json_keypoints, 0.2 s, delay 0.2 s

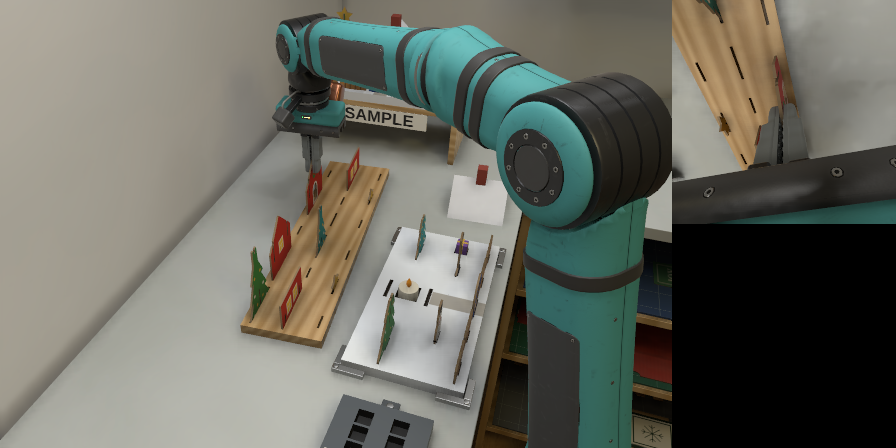R 733 -129 917, 0 0 -100, 82 57 0, 2. Camera -29 444 1497, 62 -51 -60, -64 -77 -1
{"arm": {"points": [733.0, -128.6, 1036.7, 723.9, -135.2, 916.7, 742.1, -122.7, 916.7]}}

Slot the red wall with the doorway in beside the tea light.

{"arm": {"points": [715.1, -126.7, 1095.7, 706.7, -132.9, 975.8, 723.5, -121.3, 975.7]}}
